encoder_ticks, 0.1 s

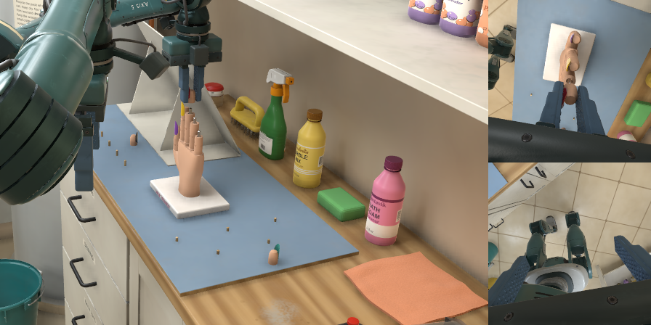R joints 133 45 -86 127 -45 97 -94, 253 -139 348, 0 0 -100, 0 -100 0, 110. L joints 89 73 -70 102 -87 109 -40, 417 399 243, 2 1 -100, 94 35 2, 18. Torso joints 450. Base. Camera 318 -960 735, 14 89 -42, 99 -12 7
3562,2560,1064,3497,1538,3153,983,110,3066,2880,1253,3211,1061,3284,1591,18,450,0,0,2048

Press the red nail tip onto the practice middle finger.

3562,2560,1064,3497,1538,3153,983,110,3047,2888,1247,3225,1049,3257,1594,0,450,0,0,2048
